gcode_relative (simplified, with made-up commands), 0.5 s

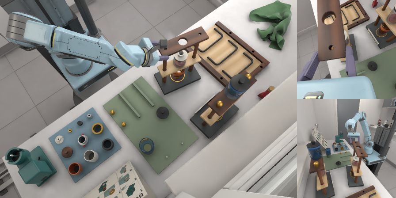R 511 274 320, 19 80 -57, 97 -23 1, 61. Base. Camera 853 -21 1055, -31 18 -93, 61 79 -5

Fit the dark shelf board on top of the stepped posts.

G91 G1 X0.0 Y-0.1 Z-19.4 A0.0 B0.0 C0.0 S51.8
